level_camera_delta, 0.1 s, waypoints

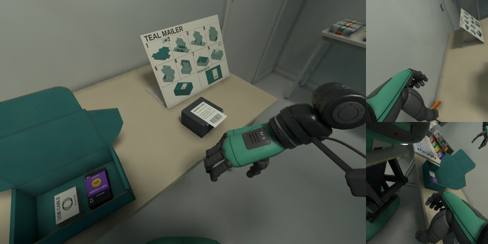R 114 346 155, -1 100 2, -100 -1 -5, 67, tips 15 5 125, 21 88 125, 4 88 125, -13 88 122, -27 87 110. L -629 94 269, 2 100 7, -18 8 -98, 72, tips 15 -5 125, 21 -95 126, 4 -88 125, -13 -89 122, -28 -93 108. Base. Head 0 42. Camera 1283, 1 75 67, 100 -1 0

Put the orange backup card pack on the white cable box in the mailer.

R513510525497500502501t500500500i500500500m500500500r501500500l499503499 L518506532495501502497t500498500m500503500r500503500l500502501 B510489464 E500501
